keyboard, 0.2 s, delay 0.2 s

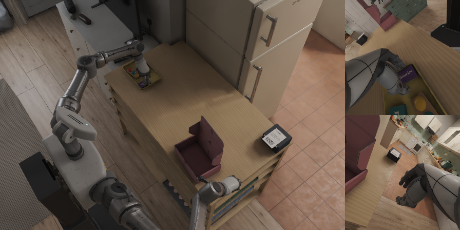R 235 1556 595, 12 99 8, 84 -14 53, 36, tips 14 25 134, 25 77 136, 6 77 135, -11 43 71. L -230 1685 1380, -4 100 5, -56 -6 82, 60, tips 12 -13 134, 26 -89 136, 7 -89 135, -11 -43 72. Base. Camera 2549, -2 84 55, 100 2 0

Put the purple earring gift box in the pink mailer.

R> x1 L> a3 f2 w4 x1
